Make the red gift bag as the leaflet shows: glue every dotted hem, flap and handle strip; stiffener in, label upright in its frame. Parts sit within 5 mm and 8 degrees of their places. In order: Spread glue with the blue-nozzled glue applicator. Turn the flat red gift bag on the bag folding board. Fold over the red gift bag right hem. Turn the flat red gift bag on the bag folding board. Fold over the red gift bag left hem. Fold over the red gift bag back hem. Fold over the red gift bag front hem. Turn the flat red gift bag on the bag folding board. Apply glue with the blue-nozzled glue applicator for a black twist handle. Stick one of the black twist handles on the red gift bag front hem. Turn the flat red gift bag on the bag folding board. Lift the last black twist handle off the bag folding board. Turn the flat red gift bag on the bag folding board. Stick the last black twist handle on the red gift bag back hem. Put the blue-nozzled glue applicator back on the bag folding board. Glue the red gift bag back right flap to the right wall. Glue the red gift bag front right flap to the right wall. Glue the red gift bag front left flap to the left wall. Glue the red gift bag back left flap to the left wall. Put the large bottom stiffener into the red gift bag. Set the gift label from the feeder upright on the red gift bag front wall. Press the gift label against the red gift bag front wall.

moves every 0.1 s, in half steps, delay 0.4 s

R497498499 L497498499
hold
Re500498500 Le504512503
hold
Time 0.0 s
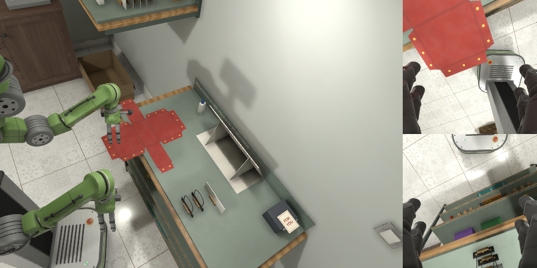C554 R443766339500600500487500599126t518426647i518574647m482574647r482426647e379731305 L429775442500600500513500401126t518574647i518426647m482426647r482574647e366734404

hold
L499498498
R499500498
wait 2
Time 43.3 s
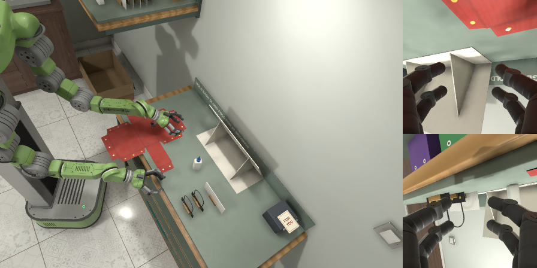C554 R489812390593536498507487599047t518468647i518532647m482532647r482468647e354784391 L509800473584555504496500600065t518541646i518459646m482459646r482541647e381775484

R430484568513484561500 L402488500480484543500
R436484565516482571500 L401488498477480554500
R443488559515482576500 L405490498479474562500
R449488556513480577500 L412492498481472565500
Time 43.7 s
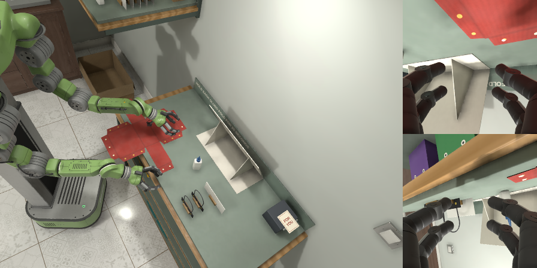C554 R483812395588547502506485599047t518468647i518532647m482532647r482468647e351783391 L501800473578562504493503600065t518541646i518459646m482459646r482541647e378775484

R446488560512482576500 L419494499485472563500
R443486559512484567500 L431498499488474557500
R441486558509486554500 L441502501491476551500
R446488551506490540500 L453508501496480541500
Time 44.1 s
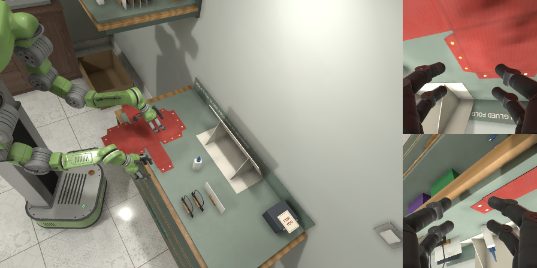C554 R469810409553583518504476597047t518468647i518532647m482532647r482468647e358776392 L479798472548588502473512596065t518541646i518459646m482459646r482541647e377770484

R456492540503494526500 L464514502497484531500
R476496523501498513500 L479510500499490519500
R490498508
R497498499501500502500 L497500499
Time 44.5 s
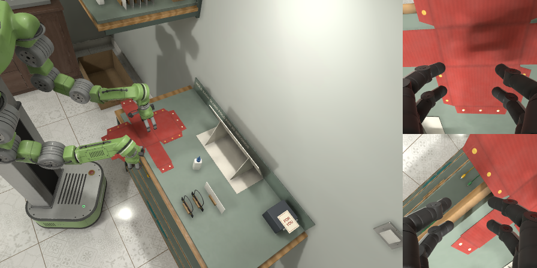C554 R456809422511595528506471596047t518468647i518532647m482532647r482468647e373765394 L465799472511599501453505588065t518541646i518459646m482459646r482541647e383758484

hold
hold
hold
R498500501 L498500501
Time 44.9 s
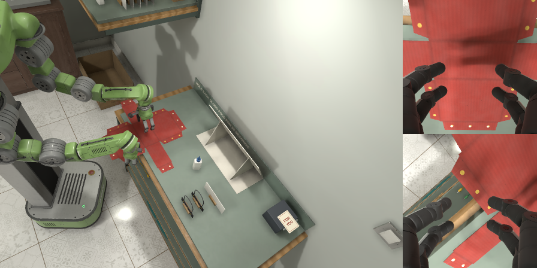C554 R452808426503596529507471595047t518468647i518532647m482532647r482468647e375761396 L461801472500600500447500585065t518541646i518459646m482459646r482541647e386754483

R499500503 L498502501
hold
hold
hold
Lt500504501i500496501m500496501r500504501
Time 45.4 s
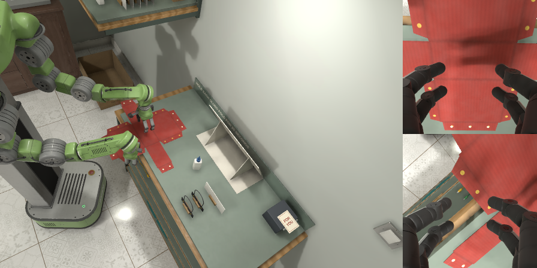C554 R452808426502596529507471595047t518468647i518532647m482532647r482468647e375761396 L461801472500600500447500585065t518541646i518459646m482459646r482541647e386754483

Lt500519500i500481500m500481500r500519500
Lt500540494i500462495m500462495r500538495
Lt500549484i500450485m500450485r500550485
Lt500537483i500457482m500458482r500542482
Lt500520487m500475486
Lt500509492r500511492
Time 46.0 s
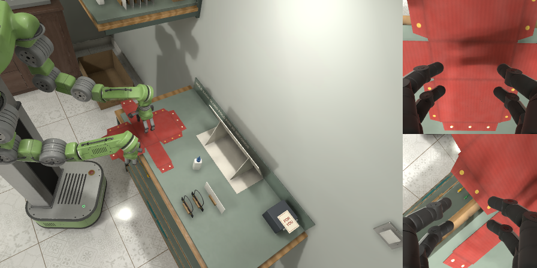C554 R452808426502596529507471595047t518468647i518532647m482532647r482468647e375761396 L461801472500600500447500585079t518548647i518453647m482453647r482547647e386754483

Lt500503496r500504497
Lt500501498m500499499
hold
R497494499 L498518501
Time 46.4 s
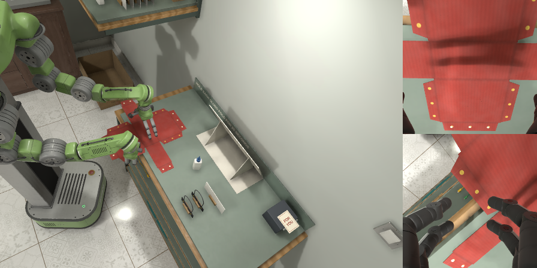C554 R452808426502596529507471595047t518468647i518532647m482532647r482468647e375761396 L461801472500600500447500585126t518596633i518400631m482401631r482599632e386754483

R497484499 L497554504
L497580504
R498504501 L497588506
R498514501 L498574505
